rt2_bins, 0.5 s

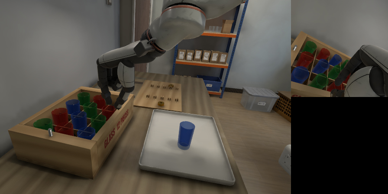R 694 -170 149, 12 -10 -99, 84 -53 15, 0, tips 21 50 176, 23 83 178, 9 62 105, -14 57 94, -31 56 85. Base. Camera 626 284 376, -5 -91 -42, -100 3 6

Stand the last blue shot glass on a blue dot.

0 63 133 127 134 139 165 254 128 128 128 128 128 128 128 128 128 128 128 128 128 128 128 128 128 128
